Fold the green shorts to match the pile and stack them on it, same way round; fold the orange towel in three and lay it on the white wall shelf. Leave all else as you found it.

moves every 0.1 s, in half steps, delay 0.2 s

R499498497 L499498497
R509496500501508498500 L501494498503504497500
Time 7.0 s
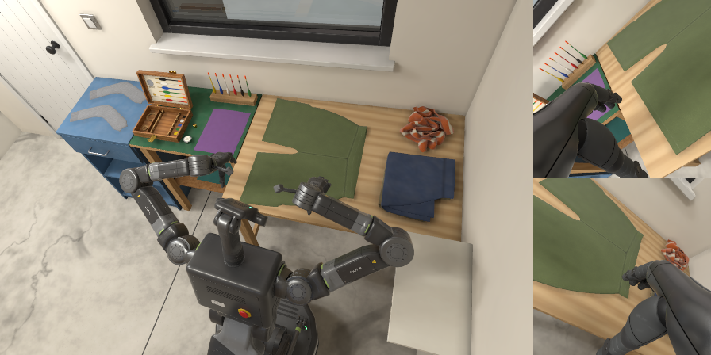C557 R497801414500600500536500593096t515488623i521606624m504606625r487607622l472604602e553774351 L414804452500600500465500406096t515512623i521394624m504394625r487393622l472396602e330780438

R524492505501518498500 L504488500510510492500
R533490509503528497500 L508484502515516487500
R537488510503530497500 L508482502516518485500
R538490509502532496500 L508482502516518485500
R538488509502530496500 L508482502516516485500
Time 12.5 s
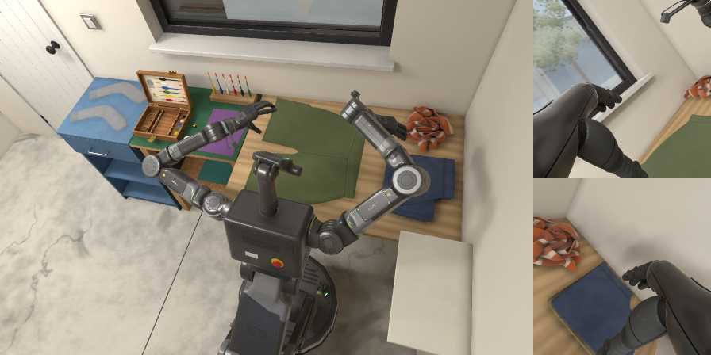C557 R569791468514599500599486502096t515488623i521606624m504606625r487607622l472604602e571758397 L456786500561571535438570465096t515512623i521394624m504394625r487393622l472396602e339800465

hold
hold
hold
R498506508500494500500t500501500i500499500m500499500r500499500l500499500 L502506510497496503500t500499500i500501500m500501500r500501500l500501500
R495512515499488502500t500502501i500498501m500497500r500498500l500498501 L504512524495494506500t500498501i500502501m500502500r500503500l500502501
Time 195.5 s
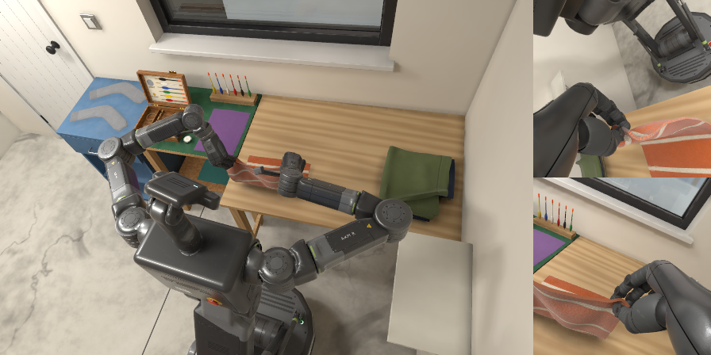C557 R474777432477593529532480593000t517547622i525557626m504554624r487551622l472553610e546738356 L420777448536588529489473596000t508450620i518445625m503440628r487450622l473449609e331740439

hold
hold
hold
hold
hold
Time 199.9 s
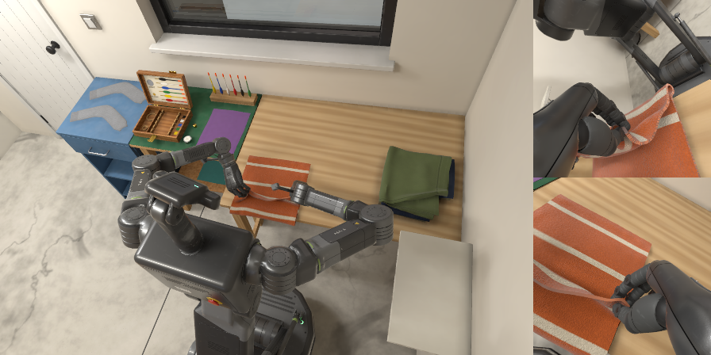C557 R475836434470595494523513597000t518547622i525557626m504554624r487551622l472553610e540759363 L421836449534594495502505600000t508450620i518446625m503440628r487450622l473449609e346768438

hold
hold
R500500500 L500498500
hold
L500498500
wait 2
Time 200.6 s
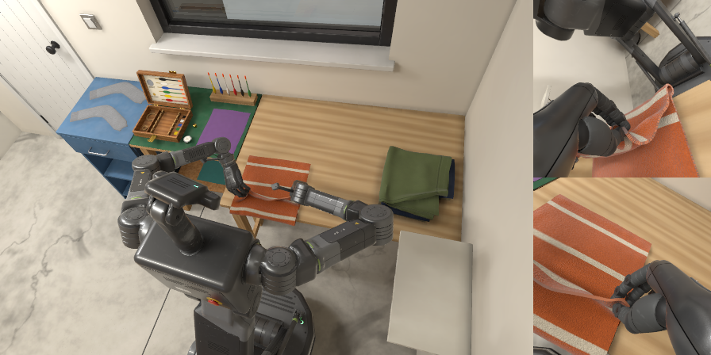C557 R475836434470595494523513597000t518547622i525557626m504554624r487551622l472553610e539759363 L421836449534594495502505600000t508450620i518446625m503440628r487450622l473449609e346768438

hold
R496480489502500501500 L496480489503500497500
R493460481e512480488 L494462480506498496500
R493448477504500502500e514476484 L491450476508498497500
R494450475504500502500e515476483 L491450476508498497500
R493454477505500504500 L492452479506496496500
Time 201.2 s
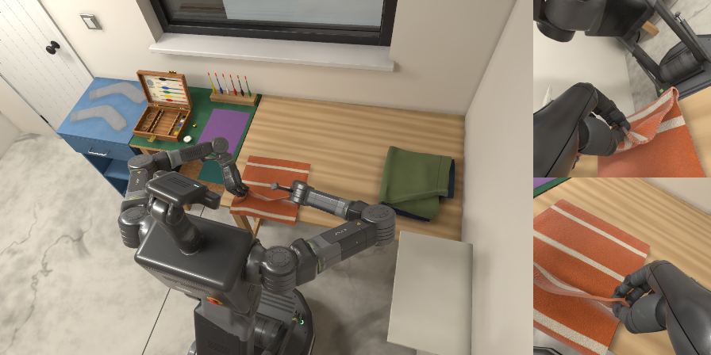C557 R474830432470595496523511597000t517547622i525557626m504554624r487551622l472553610e541756361 L420830446536593499501501600000t508450620i518446625m503440628r487450622l473449609e341766438

R493452477 L493452477506496496500
R492454470 L493454468505498498500
R489454462 L488454459505498498500e468474494
R487456457500500500500 L485454456504498500500
R486458454 L485458456
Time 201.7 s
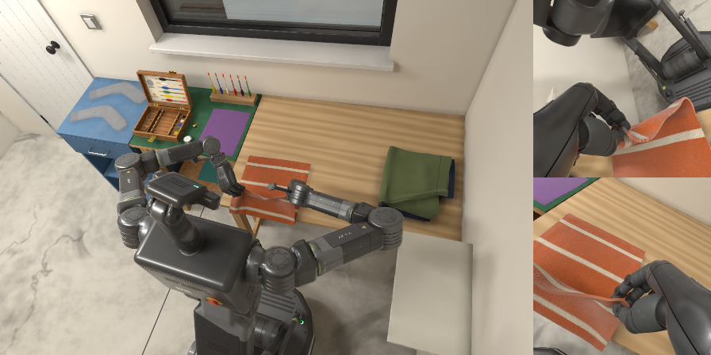C557 R473819425468595498523510597000t518547622i525557626m504554624r487551622l472553610e545752356 L418819439538592505499495600000t508450620i518445625m503440628r487450622l473449609e332760437

R489474457 L489474457
R489492462497500501500 L489492462498502499500
R490504465495498502500 L490502465496502500500
R489508466493498501500 L489506466494502499500
R492518474495498502500e499504497 L492518474494502499500
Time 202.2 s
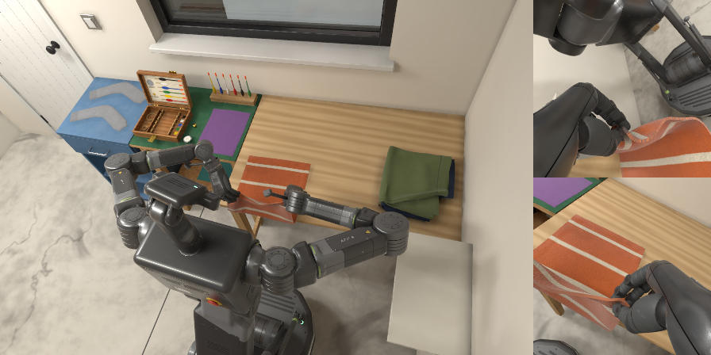C557 R470814415467595497523510597000t518547622i525557626m504554624r487551622l472553610e546750352 L415814430538592506499494600000t508450620i518445625m503440628r487450622l473449609e327757435

R494530484495498502500e499506502 L495530482496502500500
R496536489495498502500 L496538489496502500500
R499536493496498500500 L499536493496502500500
R503532508 L503532508496502500500
R508528526 L508526526496502500500e523508508
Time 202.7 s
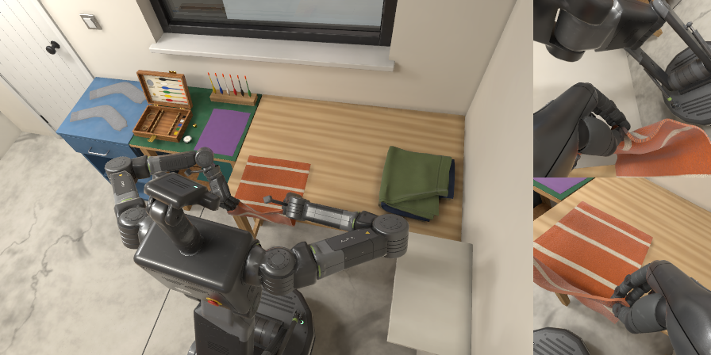C557 R468820411466594492521516597000t517547622i525557626m504554624r487551622l472553610e546752351 L414820425538593501500499600000t508450620i518445625m503440628r487450622l473449609e326761433

R510524535 L510524535496502500500
R511522538 L513522539496502500500
R513522539497500501500 L512524541
R514524542496500500500 L514524542497502501500
R512524545496498498500 L513526543497502503500
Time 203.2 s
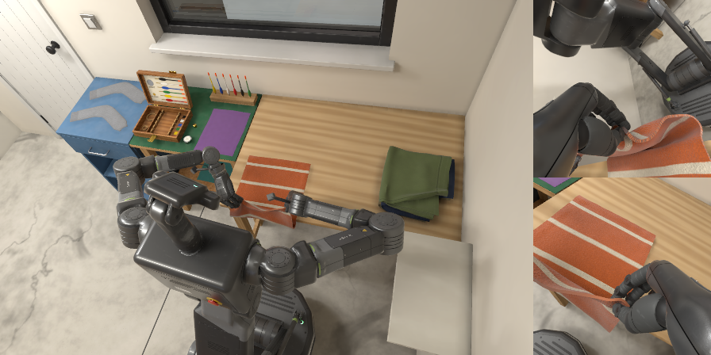C557 R471827418467594491520516597000t517547622i525557626m504554624r487551622l472553610e545755354 L416827432537593496502503600000t508450620i518445625m503440628r487450622l473449609e332764435

R511524543496498498500 L513524543497502503500
R510522535496500498500 L509522537497500503500
R508520530496500498500e487498527 L507520528497500501500
R506520525 L507520523497500501500
R506518525498498499500 L507520523497502501500
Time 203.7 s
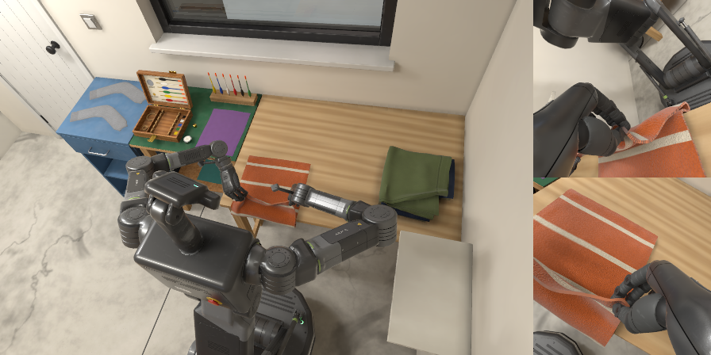C557 R474834428467594487520520596000t517547622i525557626m504554624r487551622l472553610e541756361 L419834443536593492503507600000t508450620i518446625m503440628r487450622l473449609e341768437

R506520520496498498500 L506520525
R507518523 L507518523499502502500
R504512515 L505512513499500502500
hold
hold
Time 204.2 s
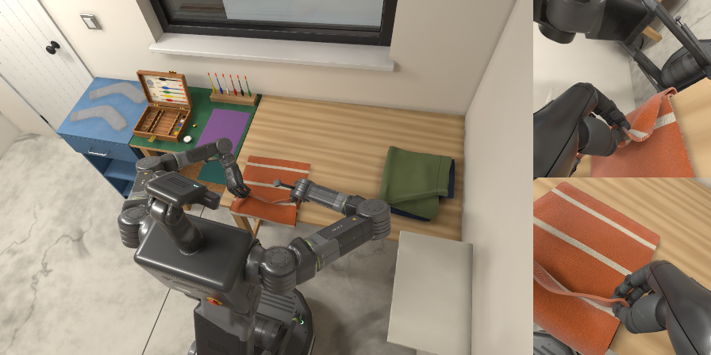C557 R475839434468594484519522596000t517547622i525557626m504554624r487551622l472553610e538757367 L421839449535593490504509599000t508450620i518446625m503440628r487450622l473449609e349770438

hold
hold
hold
hold
hold
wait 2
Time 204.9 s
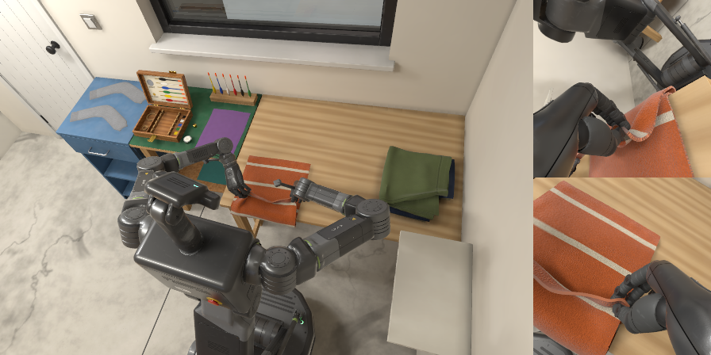C557 R476839435468594484519522596000t517547622i525557626m504554624r487551622l472553610e538757367 L421839449534593490504509599000t508450620i518446625m503440628r487450622l473449609e350771438

R501502503496500498500 L495502506498502504500
R501506507495500497500 L490506513497504505500e521494507
R501510512495498497500 L488510517497504507500
R501510512495498497500 L486508516497504507500
R503510512493498497500 L489508515497504507500
R503510512494500495500 L487508514497504507500
